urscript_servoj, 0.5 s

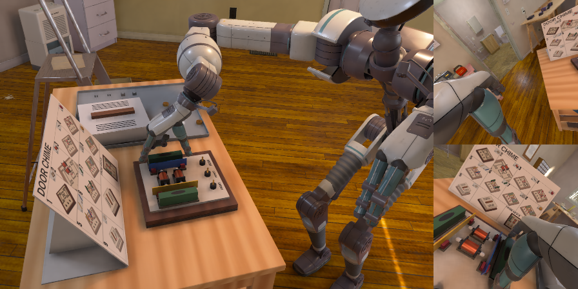R joints 117 65 -85 122 48 -83 80, 716 -302 66, 2 -1 -100, 93 -36 2, 85, tips 22 -14 152, 22 129 153, 9 54 90. L joints 130 70 -66 129 76 -94 61, 617 291 294, 0 0 -100, -100 -9 0, 119, tips 22 14 152, 30 -130 154, 6 -130 154. Torso joints 313. Base. Camera 1180 470 732, -54 -62 -57, -78 63 5
servoj([2.0359, 1.1321, -1.4854, 2.1306, 0.8455, -1.4449, 1.4049]) # right
rq_move(73) # right
set_thumb([0.022, -0.014, 0.152]) # right
set_index([0.022, 0.129, 0.153]) # right
set_middle([0.009, 0.054, 0.090]) # right
servoj([2.2615, 1.2284, -1.1575, 2.2547, 1.3277, -1.6355, 1.0573]) # left
rq_move(0) # left
set_thumb([0.022, 0.014, 0.152]) # left
set_index([0.030, -0.130, 0.154]) # left
set_middle([0.006, -0.130, 0.154]) # left
set_torso([0.313])
set_base([0.000, 0.000, 0.0000])

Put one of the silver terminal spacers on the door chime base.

servoj([2.0504, 1.1327, -1.4696, 2.1330, 0.8673, -1.4625, 1.3928]) # right
rq_move(74) # right
set_thumb([0.022, -0.013, 0.152]) # right
set_middle([0.009, 0.054, 0.093]) # right
set_base([0.000, 0.000, 0.0002])
